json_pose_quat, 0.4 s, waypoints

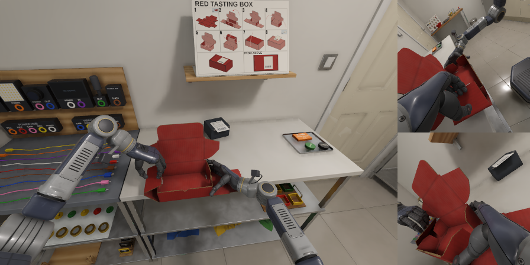R 537 -89 864, -2 99 -15, 100 3 5, 96, tips 15 -31 111, 21 125 111, 4 125 112, -12 121 113, -28 118 92. L 522 115 925, -6 -1 -100, -2 100 0, 30, tips 15 -24 124, 21 -69 125, 4 -69 125, -13 -69 121, -27 -71 109. Base. Head -7 36. Camera 117 -10 1397, 81 -10 -58, -12 -99 0
{"right": {"position": [0.537, -0.089, 0.864], "rotation": [0.454, -0.515, -0.556, -0.468], "gripper": 0.096, "thumb": [0.015, -0.031, 0.111], "index": [0.021, 0.125, 0.111], "middle": [0.004, 0.125, 0.112], "ring": [-0.012, 0.121, 0.113], "little": [-0.028, 0.118, 0.092]}, "left": {"position": [0.522, 0.115, 0.925], "rotation": [0.029, 0.010, -1.000, 0.002], "gripper": 0.030, "thumb": [0.015, -0.024, 0.124], "index": [0.021, -0.069, 0.125], "middle": [0.004, -0.069, 0.125], "ring": [-0.013, -0.069, 0.121], "little": [-0.027, -0.071, 0.109]}, "base": [0.000, 0.000, 0.000], "head": [-0.121, 0.621]}

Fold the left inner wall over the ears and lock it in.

{"right": {"position": [0.536, -0.087, 0.854], "rotation": [0.481, -0.508, -0.532, -0.477], "thumb": [0.015, -0.028, 0.113], "index": [0.021, 0.123, 0.112], "little": [-0.029, 0.119, 0.091]}, "left": {"position": [0.523, 0.119, 0.895], "rotation": [0.033, 0.009, -0.999, 0.002], "gripper": 0.029, "thumb": [0.015, -0.025, 0.124], "index": [0.021, -0.070, 0.125], "middle": [0.004, -0.070, 0.125], "ring": [-0.012, -0.070, 0.122], "little": [-0.027, -0.072, 0.108]}}
